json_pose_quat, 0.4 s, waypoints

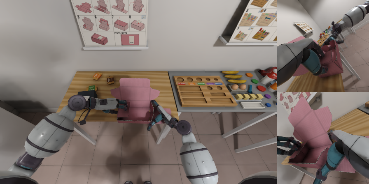R 480 -51 25, 2 92 -39, 100 -2 2, 119, tips 21 -43 131, 30 157 133, 5 155 137. L 479 116 85, 19 -40 -90, -17 88 -43, 46, tips 21 -25 153, 29 -91 154, 6 -90 154. Base. Head 0 52. Camera 132 0 719, 62 0 -79, 0 -100 0
{"right": {"position": [0.480, -0.051, 0.025], "rotation": [0.381, -0.590, -0.589, -0.400], "gripper": 0.119, "thumb": [0.021, -0.043, 0.131], "index": [0.030, 0.157, 0.133], "middle": [0.005, 0.155, 0.137]}, "left": {"position": [0.479, 0.116, 0.085], "rotation": [0.072, -0.105, 0.968, -0.216], "gripper": 0.046, "thumb": [0.021, -0.025, 0.153], "index": [0.029, -0.091, 0.154], "middle": [0.006, -0.090, 0.154]}, "base": [0.000, 0.000, 0.000], "head": [0.000, 0.907]}

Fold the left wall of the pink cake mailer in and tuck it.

{"right": {"position": [0.485, -0.059, 0.030], "rotation": [0.379, -0.592, -0.587, -0.401], "thumb": [0.021, -0.044, 0.130], "middle": [0.006, 0.138, 0.150]}, "left": {"position": [0.479, 0.117, 0.085], "gripper": 0.043, "thumb": [0.022, -0.026, 0.152], "index": [0.029, -0.090, 0.154], "middle": [0.006, -0.091, 0.154]}, "head": [-0.002, 0.908]}
